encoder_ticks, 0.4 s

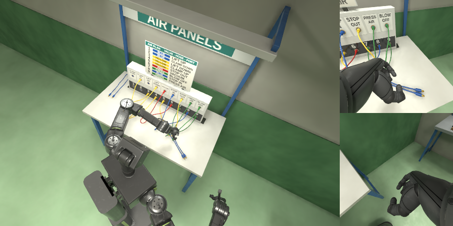R joints 86 104 -81 127 89 -65 84, 395 -375 1051, 9 62 -78, 65 -63 -42, 14, tips 14 21 91, 14 58 91, 6 37 63, -8 34 56, -17 33 50. L joints 84 49 -89 123 52 -69 121, 499 78 1005, 5 -58 -82, -88 -41 24, 14, tips 14 -21 91, 14 -58 92, 6 -37 62, -8 -34 55, -18 -33 50. Torso joints 738. Base. Camera -50 -299 2212, 43 39 -81, 76 -64 10
3029,3228,1123,3491,3056,1305,3007,14,14,21,91,14,58,91,6,37,63,-8,34,56,-17,33,50,2999,2603,1035,3452,2645,1268,3425,14,14,-21,91,14,-58,92,6,-37,62,-8,-34,55,-18,-33,50,738,0,0,2048

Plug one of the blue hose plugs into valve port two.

3027,3229,1121,3492,3055,1309,3007,14,14,21,90,14,58,91,6,37,63,-8,34,55,-18,33,50,2893,2517,958,3378,2460,1469,3284,14,14,-20,90,14,-58,92,6,-37,62,-8,-34,55,-18,-33,50,740,0,0,2048
